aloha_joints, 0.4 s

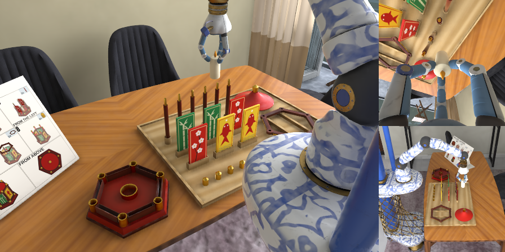R joints 14 42 8 75 -7 62 -5, 616 -85 990, 2 -1 -100, 100 1 2, 28, tips 0 -22 145, 21 12 146, -19 10 145. Torso joints 562. Base. Camera -162 483 1366, 71 -42 -57, -52 -86 -1
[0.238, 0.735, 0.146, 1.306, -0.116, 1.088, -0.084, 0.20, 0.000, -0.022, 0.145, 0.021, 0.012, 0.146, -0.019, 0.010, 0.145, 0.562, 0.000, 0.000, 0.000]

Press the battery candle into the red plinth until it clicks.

[0.140, 0.574, 0.196, 1.525, -0.128, 1.043, 0.082, 0.09, 0.000, 0.005, 0.130, -0.015, -0.009, 0.120, 0.015, -0.007, 0.121, 0.562, 0.000, 0.000, 0.000]
